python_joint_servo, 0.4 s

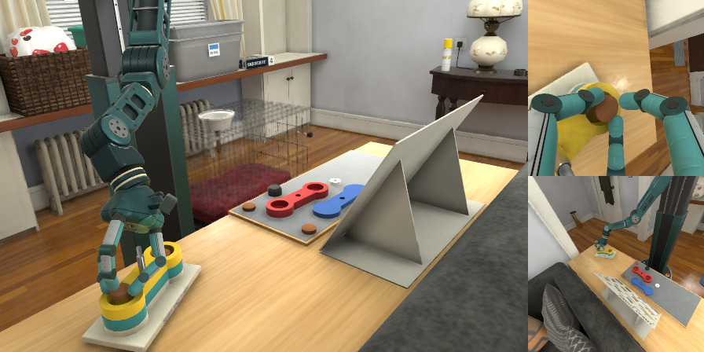R joints 52 28 51 37 -59 39, 477 -438 94, 37 -61 -70, -56 -75 35, 25, tips 0 -24 151, 11 7 148, -22 13 152. Torso joints 752. Base. Camera 1026 -680 490, -63 67 -38, 74 67 -5
arm.servo_j([0.910, 0.494, 0.897, 0.645, -1.031, 0.684])
arm.gripper.move(0.025)
arm.move_thumb(0.000, -0.024, 0.151)
arm.move_index(0.011, 0.007, 0.148)
arm.move_middle(-0.022, 0.013, 0.152)
torso.move(0.752)
base.move(0.000, 0.000, 0.000)

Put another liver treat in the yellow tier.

arm.servo_j([0.908, 0.492, 0.886, 0.648, -1.012, 0.679])
arm.gripper.move(0.015)
arm.move_thumb(0.000, -0.022, 0.150)
arm.move_index(0.018, 0.010, 0.150)
arm.move_middle(-0.018, 0.012, 0.151)
